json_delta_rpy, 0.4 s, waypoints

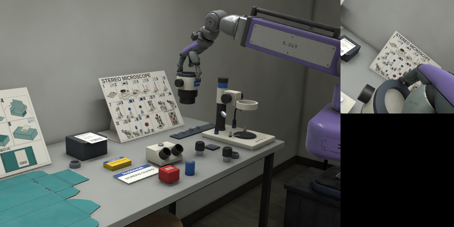R 643 -72 324, 0 1 -100, 96 -29 0, 80, tips 15 0 122, 24 96 121, 6 93 123, -8 29 64, -17 31 56. Base. Camera -48 1162 530, 51 -82 -24, -85 -53 3

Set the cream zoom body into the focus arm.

{"arm": {"position": {"x": -45.9, "y": -142.9, "z": 51.4}, "rotation": {"roll": -0.2, "pitch": 0.0, "yaw": -0.1}, "grip": 0.71, "thumb": {"thumb_x": 1.0, "thumb_y": 30.4, "thumb_z": -2.2}, "index": {"index_x": -0.8, "index_y": -11.3, "index_z": 2.5}, "middle": {"middle_x": 0.5, "middle_y": -14.9, "middle_z": -1.1}, "ring": {"ring_x": -0.3, "ring_y": 0.3, "ring_z": -1.5}, "little": {"little_x": 0.7, "little_y": 0.5, "little_z": 1.5}}, "base": {"forward": 0.1, "left": 0.0, "turn_left": 0.0}}
